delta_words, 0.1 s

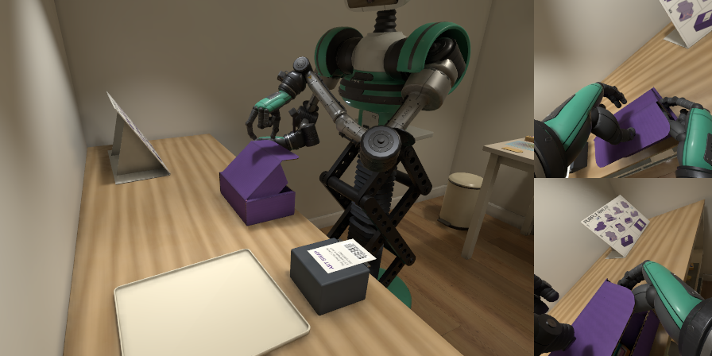R -59 362 1013, -68 40 -61, -67 0 74, 0, tips 15 39 124, 24 52 124, 6 52 125, -10 43 56, -22 42 51. L -10 266 955, -9 99 -5, 90 10 42, 51, tips 15 -14 124, 23 -80 125, 6 -80 125, -10 -40 66, -22 -39 60. Base. Camera 475, 0 39 92, 100 -1 0

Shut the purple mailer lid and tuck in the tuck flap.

R down 3 near 1 tipaway 0t498519492i497489495m500495497r500500500l500500500 L left 12 down 12 away 24 tipaway 1 tipright 1 close 1t501500500i500500500m500500500r500500500l500500500
